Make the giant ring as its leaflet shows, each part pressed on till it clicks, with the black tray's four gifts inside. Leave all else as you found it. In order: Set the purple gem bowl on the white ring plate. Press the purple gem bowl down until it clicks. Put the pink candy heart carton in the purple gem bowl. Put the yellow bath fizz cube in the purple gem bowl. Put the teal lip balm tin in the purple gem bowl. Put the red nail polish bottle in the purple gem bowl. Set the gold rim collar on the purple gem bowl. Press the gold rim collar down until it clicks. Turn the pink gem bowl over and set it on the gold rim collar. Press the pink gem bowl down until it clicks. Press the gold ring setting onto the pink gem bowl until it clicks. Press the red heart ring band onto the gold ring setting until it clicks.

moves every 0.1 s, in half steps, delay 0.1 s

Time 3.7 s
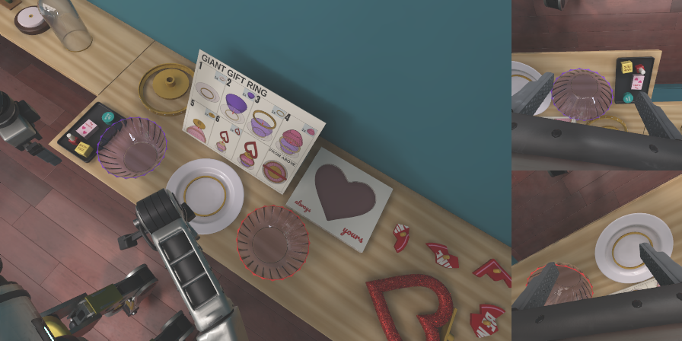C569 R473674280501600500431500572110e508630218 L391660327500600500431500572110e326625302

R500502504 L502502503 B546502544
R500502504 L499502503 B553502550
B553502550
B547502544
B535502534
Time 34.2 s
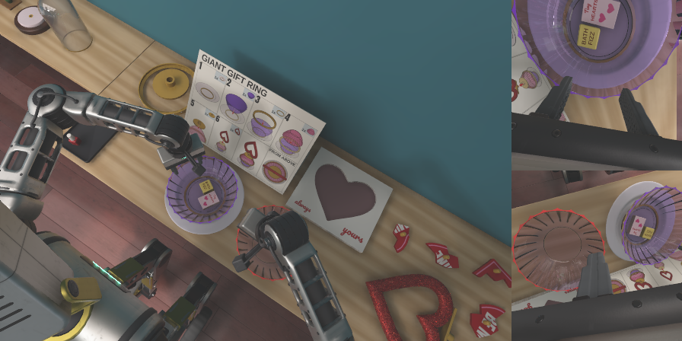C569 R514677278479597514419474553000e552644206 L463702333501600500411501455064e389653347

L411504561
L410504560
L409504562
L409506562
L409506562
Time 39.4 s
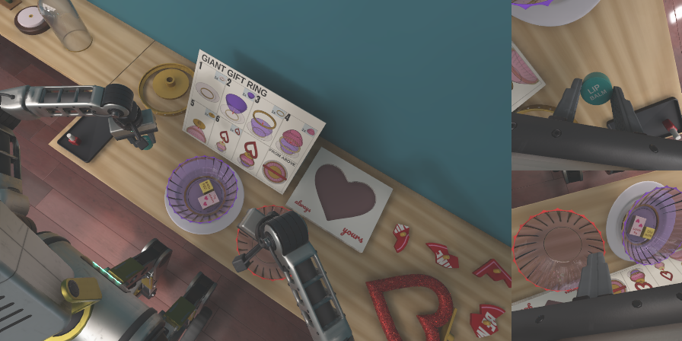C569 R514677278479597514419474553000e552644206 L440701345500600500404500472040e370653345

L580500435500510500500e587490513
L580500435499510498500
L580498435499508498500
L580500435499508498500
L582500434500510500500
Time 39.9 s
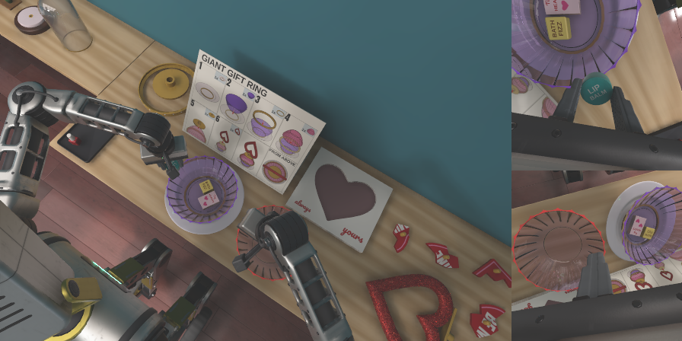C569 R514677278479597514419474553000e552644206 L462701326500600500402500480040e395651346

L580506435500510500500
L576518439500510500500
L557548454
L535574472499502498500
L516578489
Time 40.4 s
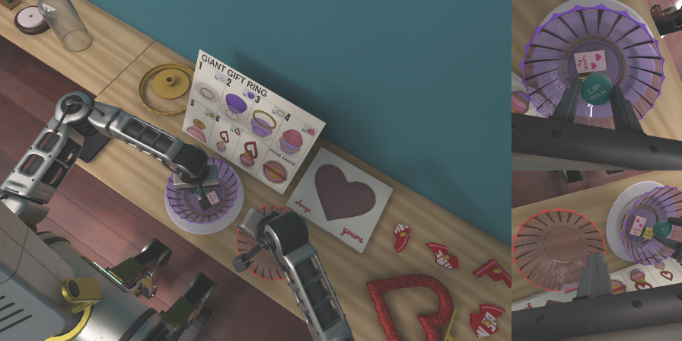C569 R515677278479597514419474553000e552644206 L481708311499600500401499488040e416656341

L505566497
L500546500
L498526501
L498510501
L500502500500500500511
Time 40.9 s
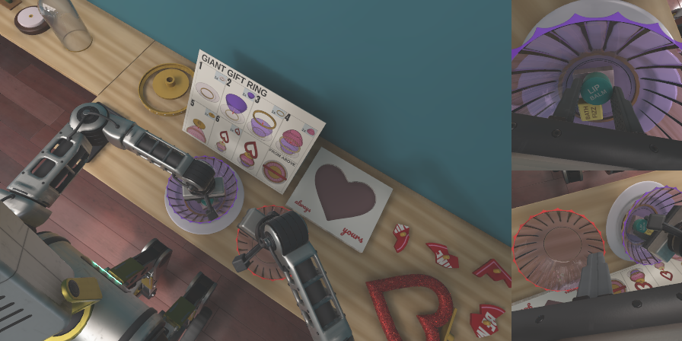C569 R514677278479597514419474553000e552644206 L482722310500600500401500488040e416662341

hold
hold
hold
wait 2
L500468500
L497434502500500500509
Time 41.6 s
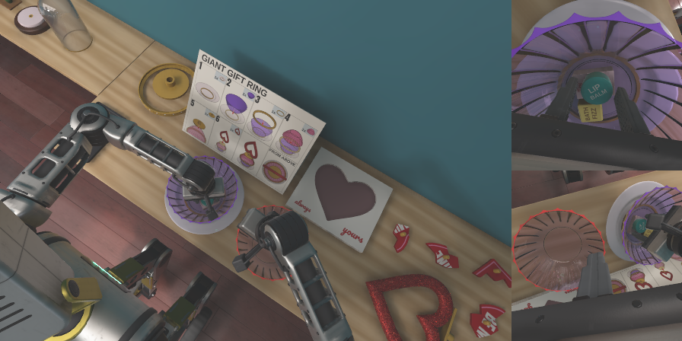C569 R515677278479597514419474553000e552644206 L482719310500600500401500488051e416661341

L480414509
L457416517
L430444530
L407478538
L398496543
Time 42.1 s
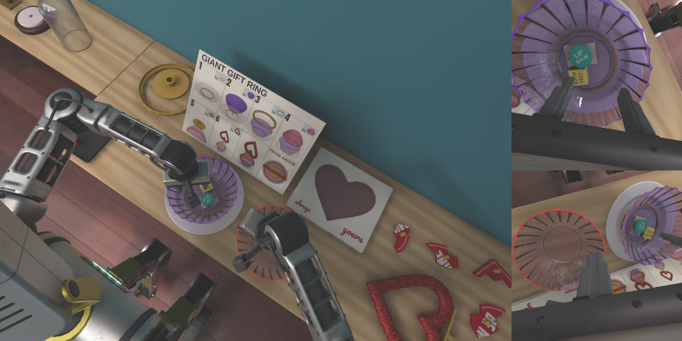C569 R515677278478597514419474553000e552644206 L467702316501600500401501488060e401652346

L398502543e385500511
L398504543e384496501
L398504543
L397506541
L399506540
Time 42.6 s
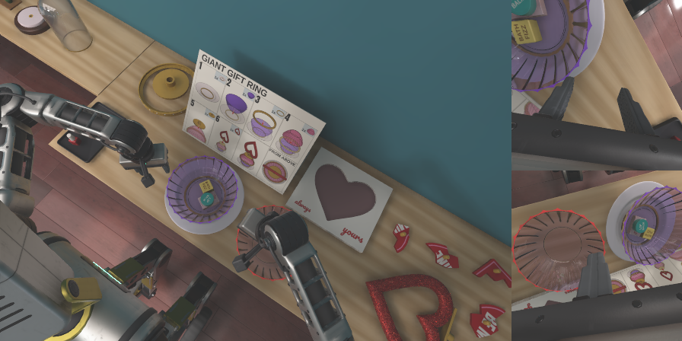C569 R515677278478597514419474553000e552644206 L439703328501600500401501488060e369653345

L398504543
L398502543
L398504543
L398504543
L398504543
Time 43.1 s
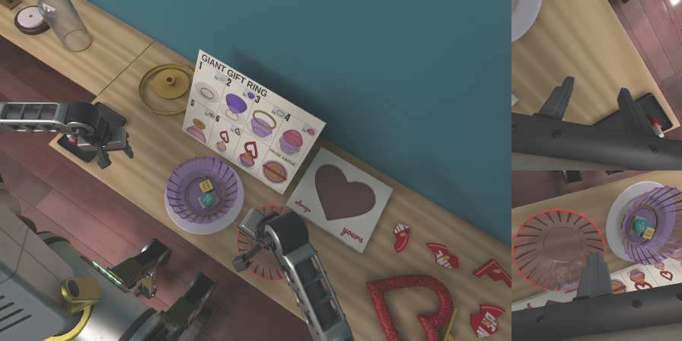C569 R514677278478597514419474553000e552644206 L411704340501600500401500488060e340655330

L398504543
L398504543
L398502543
L400502542
L403504543
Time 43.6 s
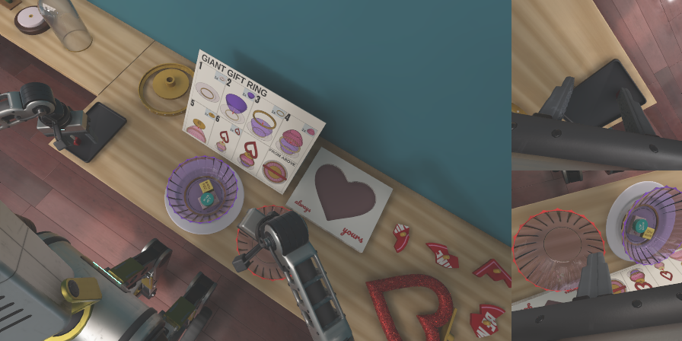C569 R514677278479597514419474553000e552644206 L383705352500600499401500487060e323654311

L417504537e477502463
L435502527e483504473
L465500515e492502486
L489500504e498500497
hold
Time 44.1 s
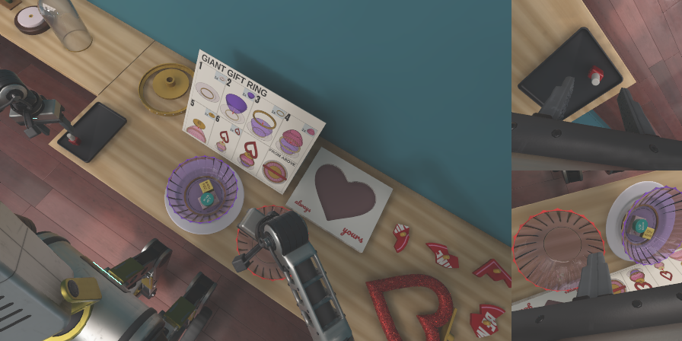C569 R514677278479597514419474553000e552644206 L369706358500600500401500488060e320654305

hold
L500542512500500500477
L498580522
L497582515
L498558505
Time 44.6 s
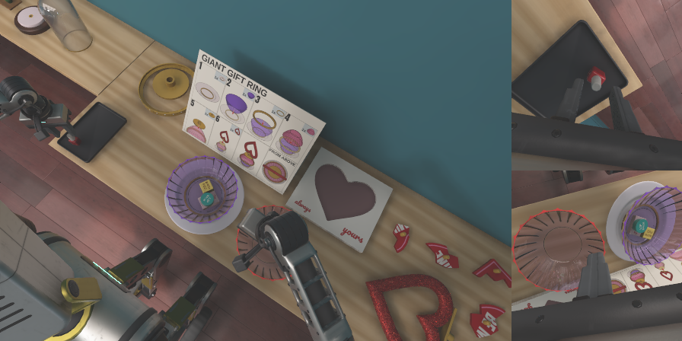C569 R514677278479597514419474553000e552644206 L368719361500600499401500488037e321654307

L500530500
hold
L500500500
L500498500502500499475
hold
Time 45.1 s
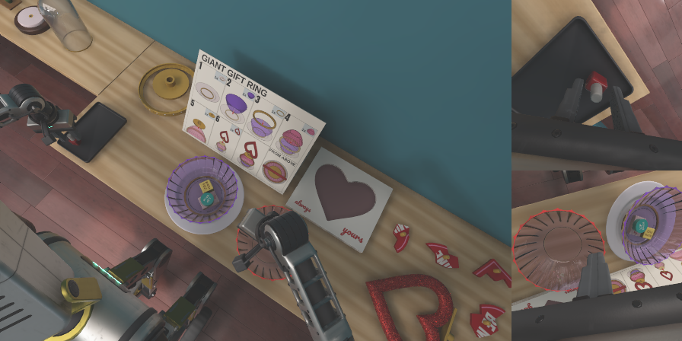C569 R515677278479597514419474553000e552644206 L368722361500600500401500488016e321654308

L500500500
hold
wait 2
L500468500
L500436500
L502412499
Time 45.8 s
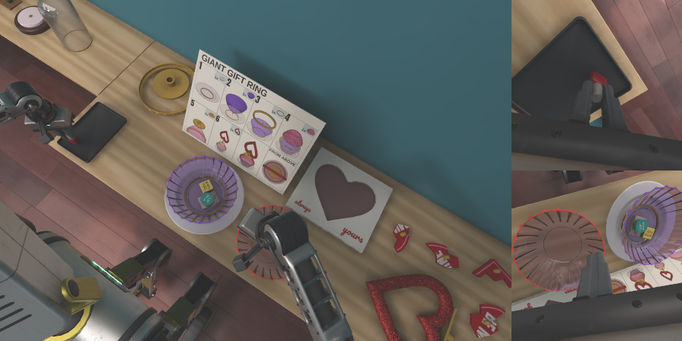C569 R514677278479597514419474553000e552644206 L368716361501600500401501488014e321654307

L510404497498502501500
L535414485498504501500
L562434475500506500500
L580462467500508500500
L591486463500510500500
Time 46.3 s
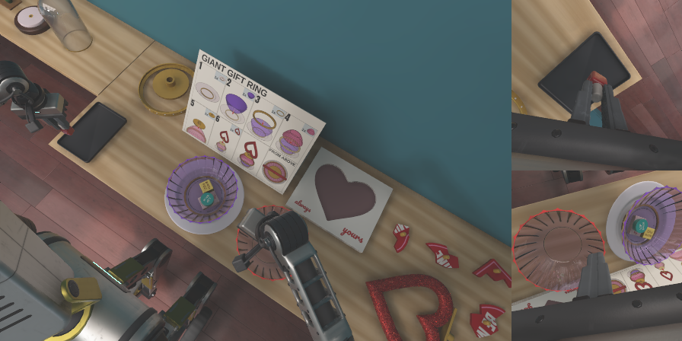C569 R514677278479597514419474553000e552644206 L380696356500600500400500492014e324653312

L597500460500510500500
L597502457500508500500
Re500502500 L596500458500508500500e554494559
L597500460499510498500
L597500460499510498500
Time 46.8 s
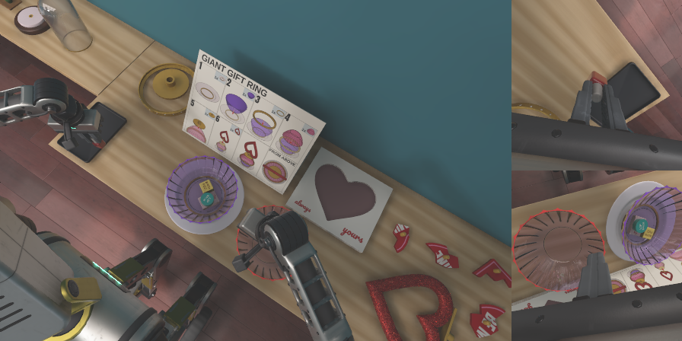C569 R514677278479597514419474553000e552644206 L407695344500600501400500501014e337653328

L596502458497510499500
L597500460500510500500
L597498460500510500500e594492550
L597498460499508498500e599488541
L597500460499508498500e601488533
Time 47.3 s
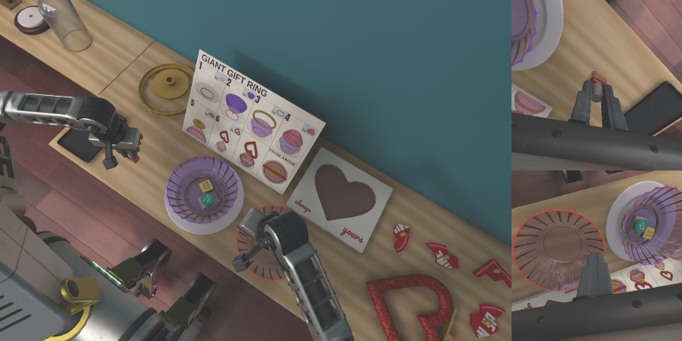C569 R514677278479597514419474553000e552644206 L433696333500600500400500510014e363651343

L597500460500510500500
L595500461500510500500
L595500461501510497500
L594504459499510498500
L589520462500510500500
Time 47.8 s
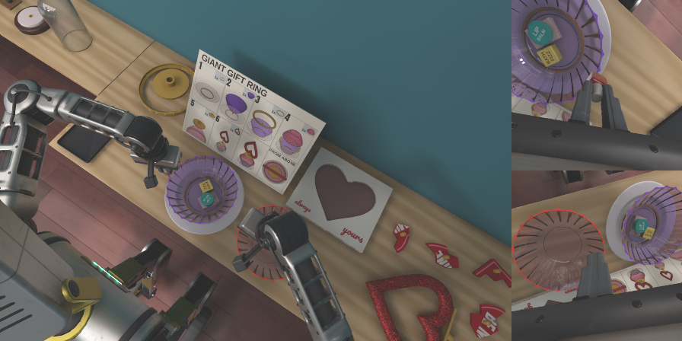C569 R514677278479597514419474553000e552645206 L460696322500600500402500519014e392650347

L578544468500508500500
L550572479
L520590491501502497500
L504586500
L500570500
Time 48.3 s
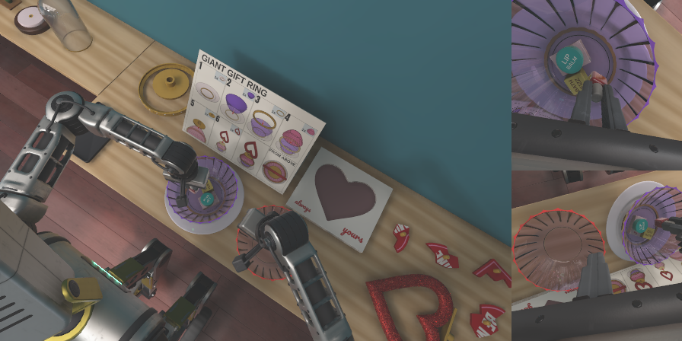C569 R514677278479597514419474553000e552645206 L471715317500600500403500523014e405659345

L500546500
L500524500
L498510501
L498504501500500500510
L500500500
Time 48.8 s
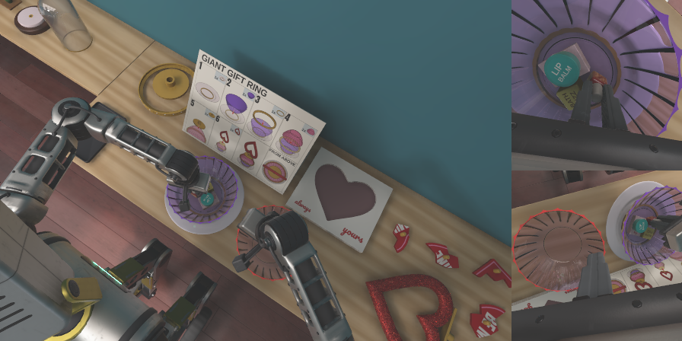C569 R514677278479597514419474553000e552645206 L471722317500600500403500523024e404663344

hold
hold
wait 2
L500468500
L497434504500498500536
L486416517500494500500
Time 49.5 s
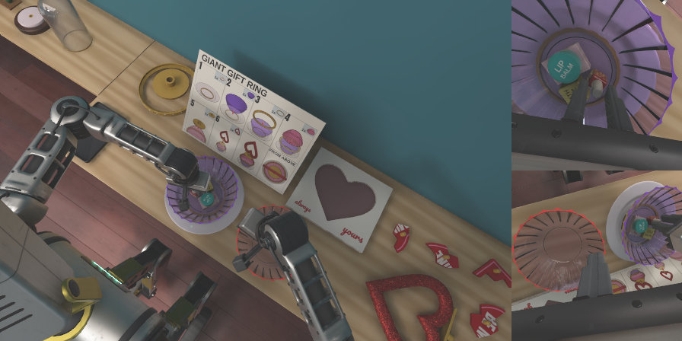C569 R515677278479597514419474553000e552645206 L471714317500600500403500522042e404659345

Re500498500 L470418533500488500500e464452509
L451444552500478500500
L438474569500466500500
L429492578498462501500
L427498579498462501500
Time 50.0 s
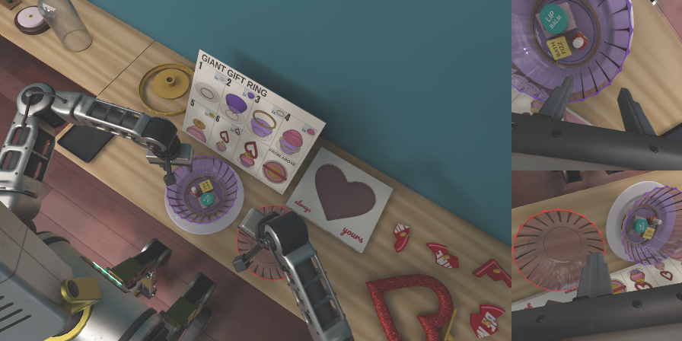C569 R514677278479597514419474553000e552645206 L458702332501600500400501499060e387652347

L428500581501462502500
L431500582501464502500
L435502584500464500500
L440502589500462500500
L446500592500462500500
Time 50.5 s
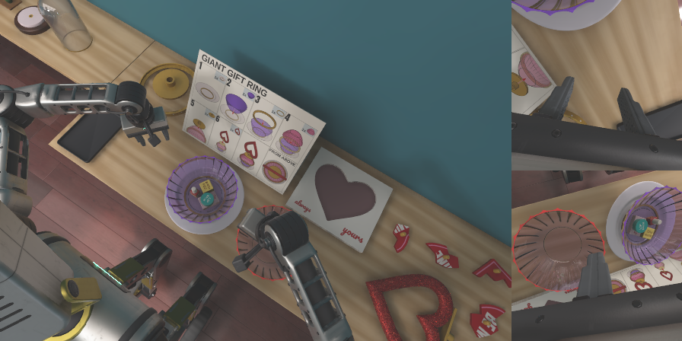C569 R514677278479597514419474553000e552645206 L439702356501600499407500464060e368654344

L452500595501464502500
L459502599501464502500
L465502602501462502500e507494501
L472502602502462499500e522490506
L479500601502464499500
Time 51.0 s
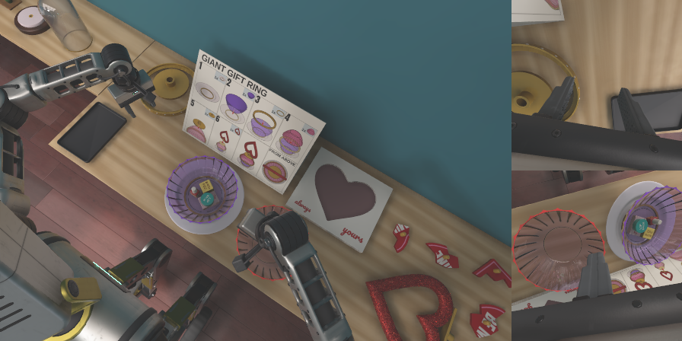C569 R514677278479597514419474553000e552645206 L428702383500600499426500433060e367653344

L484500587503470501500
L489500566503478501500
L495500537502488499500
hold
hold
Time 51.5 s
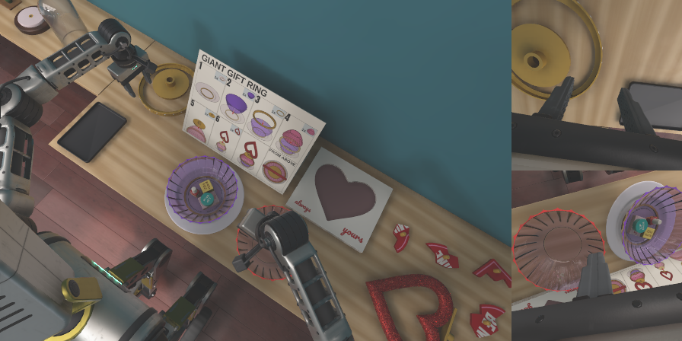C569 R515677278479597514419474553000e552645206 L425702397501600500439500421060e375652346

hold
L498528501501500502474
L496558500
L496580500
L497588499
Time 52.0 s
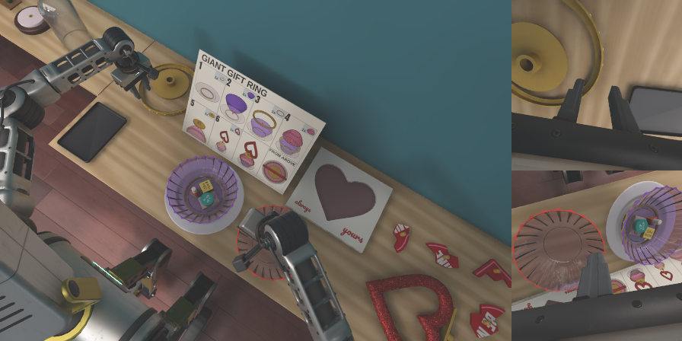C569 R514677278479597514419474553000e552645206 L425713397500600500438500421034e374657346

L497588499
L500578500
L500554500
L500530500
L500512500
